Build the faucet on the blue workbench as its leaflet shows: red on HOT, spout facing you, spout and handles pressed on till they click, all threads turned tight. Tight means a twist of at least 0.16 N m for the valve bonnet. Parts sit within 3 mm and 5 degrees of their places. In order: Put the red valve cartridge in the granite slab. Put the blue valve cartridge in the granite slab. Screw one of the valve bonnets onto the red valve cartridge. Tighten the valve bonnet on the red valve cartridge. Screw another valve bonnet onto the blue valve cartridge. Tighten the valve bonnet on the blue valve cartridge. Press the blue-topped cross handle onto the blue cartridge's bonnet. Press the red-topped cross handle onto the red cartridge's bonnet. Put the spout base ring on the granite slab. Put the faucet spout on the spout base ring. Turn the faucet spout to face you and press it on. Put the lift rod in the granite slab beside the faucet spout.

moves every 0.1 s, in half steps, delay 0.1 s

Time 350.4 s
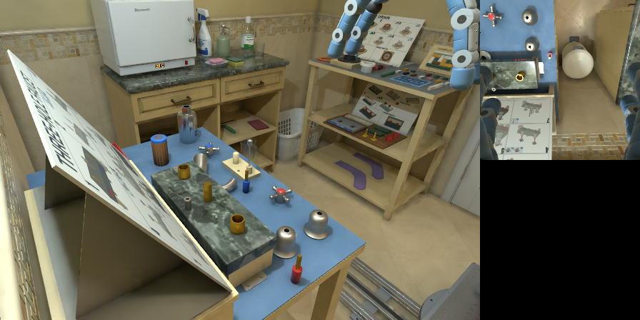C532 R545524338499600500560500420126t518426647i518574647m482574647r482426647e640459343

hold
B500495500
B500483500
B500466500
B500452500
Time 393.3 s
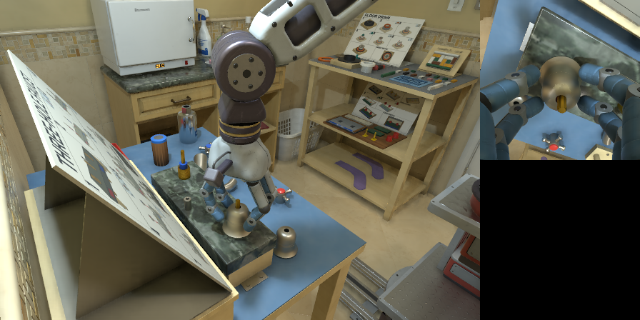C532 R500592347500600500405500531036t518474647i518526646m482526646r482474646e579481361

R500500502498382500500
R500500500500384500500
R500500500500384500500
R500500498498384500500
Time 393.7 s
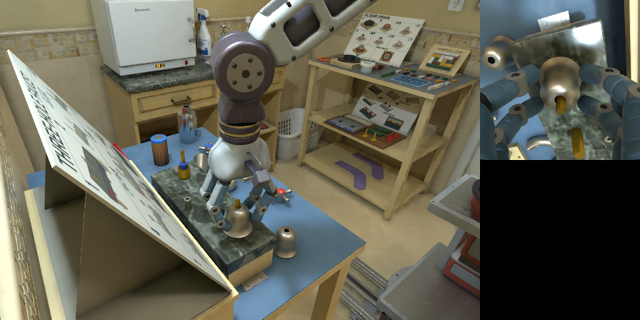C532 R500593348500600500413500450036t518474646i518526646m482526646r482474646e579481361

R500500500498382498500
R500500500500382498500
R500500500500384500500
R500500500498384500500
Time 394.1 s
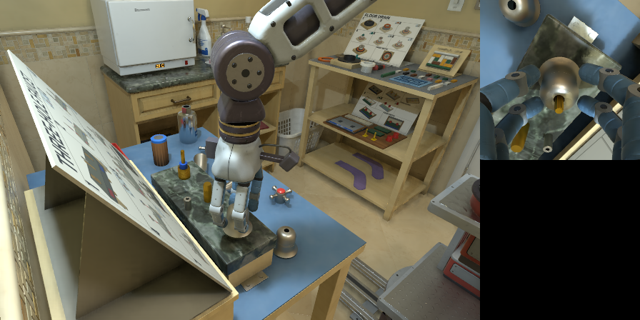C532 R500593347501600500479500402036t518474646i518526646m482526646r482474646e579481361

R500500500498384500500
R500500500500382500500
R500500500500382500500
R500500500500384498500
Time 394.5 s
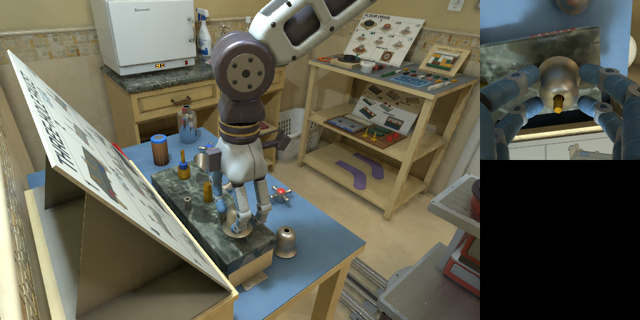C532 R500593347500600500558500419036t518474646i518526646m482526646r482474646e580481361

R500500500500384498500
R500500500500390500500
R500500500498428500500
hold
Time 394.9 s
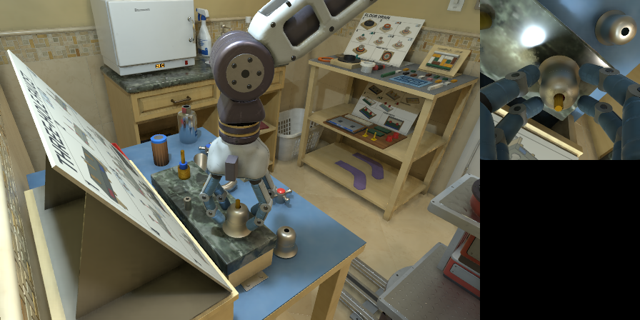C532 R500593347500600500599500487036t518474646i518526646m482526646r482474646e579481361

R500500500500496500500
hold
Rt500502500i500499500m500499500r500501500
R500500500500502500500t500505500i500495500m500495500r500504500
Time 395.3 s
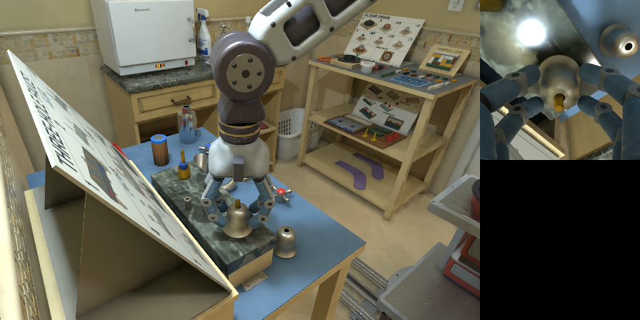C532 R500593347500600500600500499036t518474647i518526646m482526646r482474646e579481361

R500500500500504500500t500508500i500492500m500492500r500508500
Rt500510500i500490500m500490500r500510500
R500500500500502500500t500503499i500496499m500496499r500504499
R500500500500504500500t500505497i500493497m500494497r500505497
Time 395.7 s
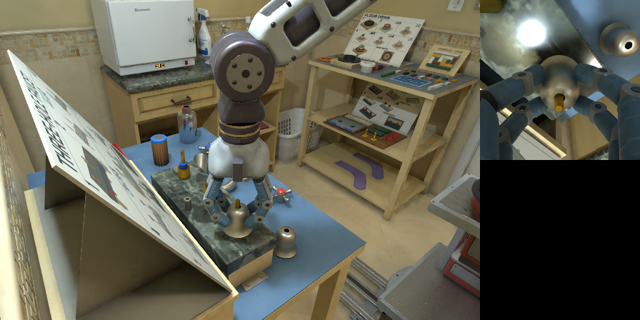C532 R500593347500600500600500497023t518480647i518519647m482519647r482481646e579481361

R500500500500506500500
Rt500508498i500491497m500494498r500507498
R500498500500510500500i500492498m500495499r500506499
R500498500500548500500
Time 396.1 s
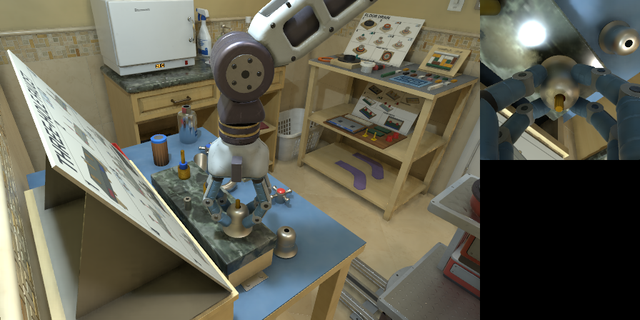C532 R500593347500600500600500495021t518481646i518518646m482516645r482483645e579481361

R500498500500590500500t500506498
R502500500502612500500
R502500500502616500500t500507498i500491497m500494498r500507498
R502500500502618500500t500508497i500490496m500492497r500508497
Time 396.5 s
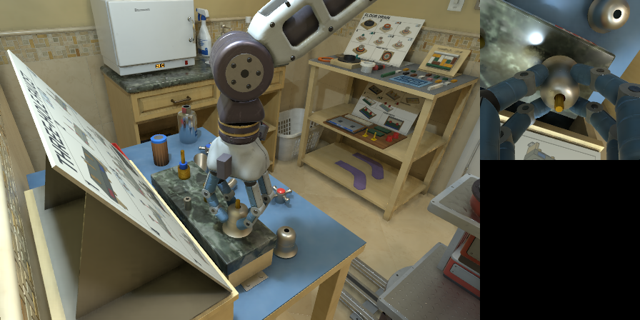C532 R500593347500600500584500445019t519482646i518518646m482516645r482483645e579481361

R502500500500618502500t499509497i500489496r500510497
R502498500500616500500
R502498500500616500500
R502500500502618500500r500510496
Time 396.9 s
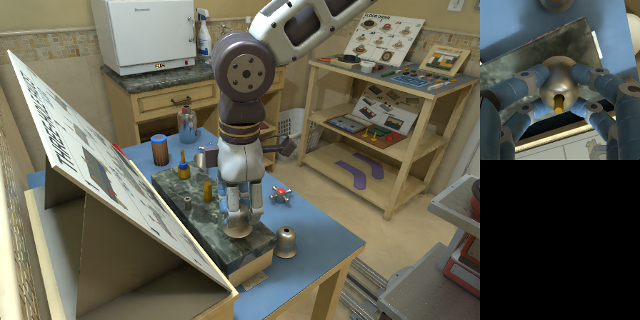C532 R500593347500600500516500401018t519483646i518517646m482515645r482483646e579481361

R502498500502618500500
R502498498500616500500
R502498498500616500500
R502498498500618500500
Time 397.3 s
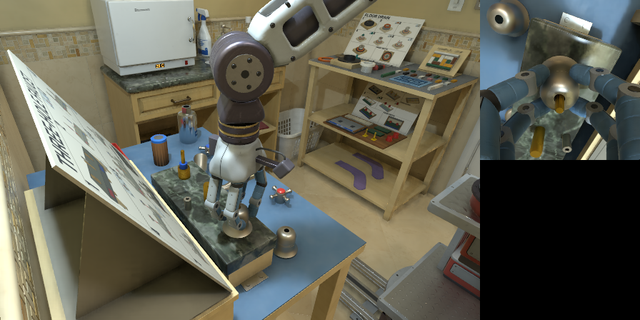C532 R500593348500600500437500422018t519483646i518517646m482516645r482484645e579481361

R502498498502618500500
R502498498502616500500
R502498498500616502500
R500498498500618502500
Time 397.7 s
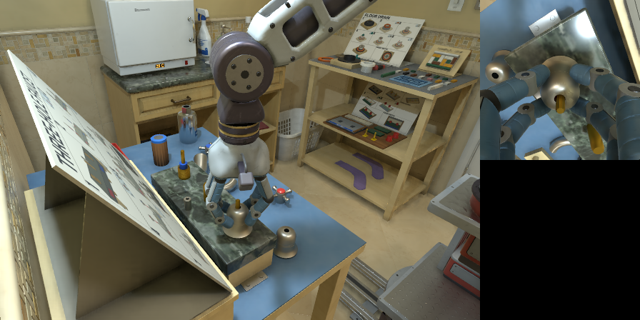C532 R500593348501600500400501494018t518483646i518517646m482516645r482484645e579481361

R500498498500618500500
R500498498502616500500
R500498498502616500500
R500498498502616500500
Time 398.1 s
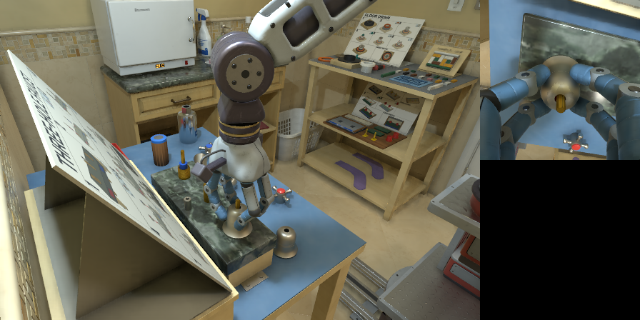C532 R500593348500600500428500570018t519483646i518517646m482516645r482484645e579481361

R500498498500618502500
R500498498500618502500
R500498498502618500500
R500498498502616500500
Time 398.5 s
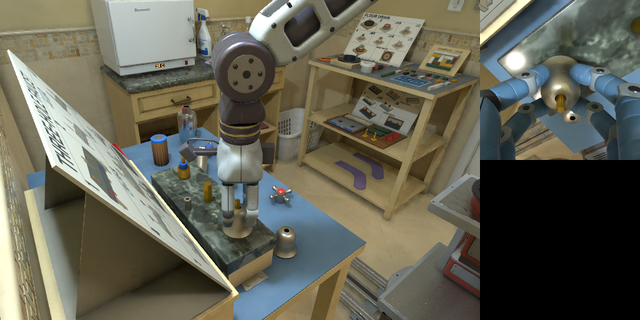C532 R500593348500600500504500600018t519484646i518518646m482516645r482484645e579481361

R500498500502616500500
R500496500500616502500
R500498500500610500500
R500498500500572500500
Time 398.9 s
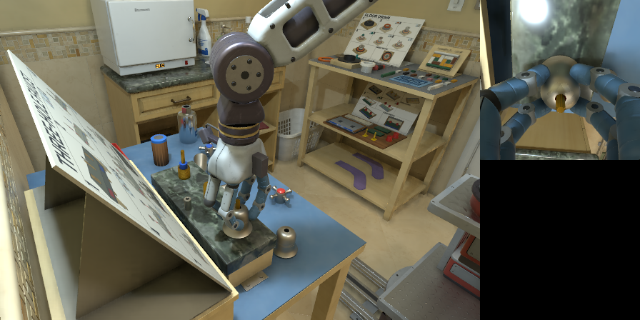C532 R500593347500600500576500565018t519484646i518518646m482516645r482484645e579481361

Ri501488495
Rt500506498i501490496m501493498r501507498
R502496500500500500500t500504498i501492497m501496499r501504499
hold
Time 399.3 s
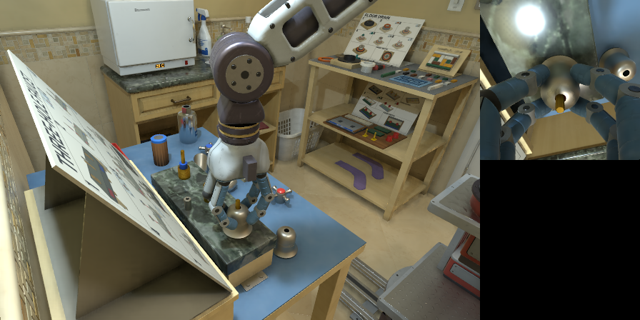C532 R500593347501600500593500538018t519483646i518518646m482516645r482484645e579481361

R500498500t499504499i500494498
R500498500500498500500t500502499i500498499m500499499r500502499
Rt500501500i500501500m500501500r500500499
R500498500500498500500t500499500
R500498500500496500500i500501500m500501500r500499500
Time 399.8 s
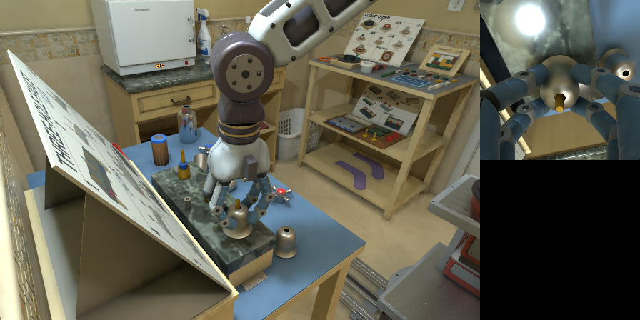C532 R500593347500600500592500539020t519482646i518519646m482517646r482483646e579481361

R500498500500496500500t500499500m500501500
R500500500500488500500t500497500i500503500m500503500r500497500
R500500500500454500500t499493500i500507500m500508500r500493500
R500500500500420500500t499493500m500509501r500493501
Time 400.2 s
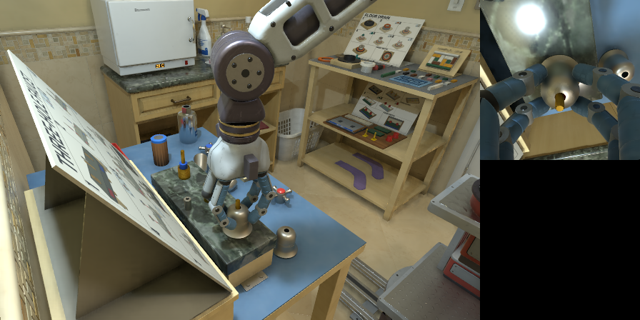C532 R500593347500600500591500543024t519480647i518520646m482519646r482481646e579481361

R500500500500400500500i500503500m500506501
R500500500500396500500t500499500i500501500m500502500
R500500500498396498500
R500500500498396498500
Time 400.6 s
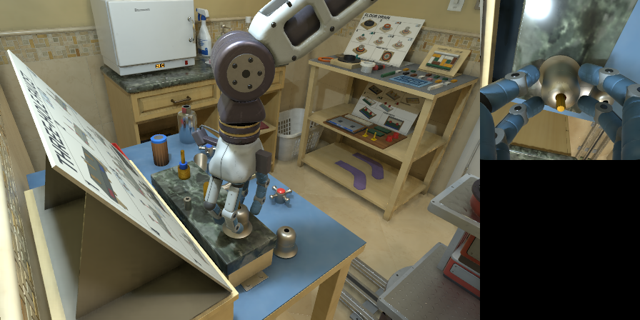C532 R500593347500600500547500588036t518474647i518526646m482526646r482475647e580481361

R500502500500396500500
R502500500500396500500
R500500500498396500500
R500500500498396498500
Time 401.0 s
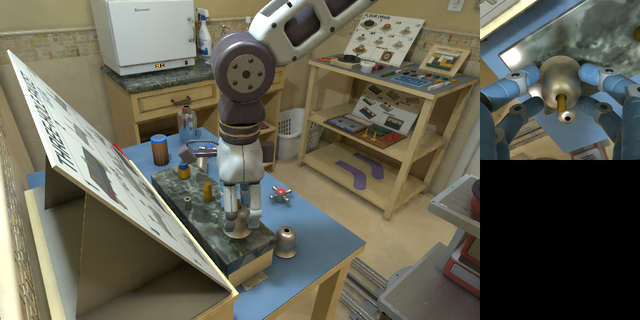C532 R500593347500600501475500597036t518474647i518526646m482526646r482474647e579481361

R500500500500396500500
R500500500500394500500
R500498500498394500500
R500500500498396498500
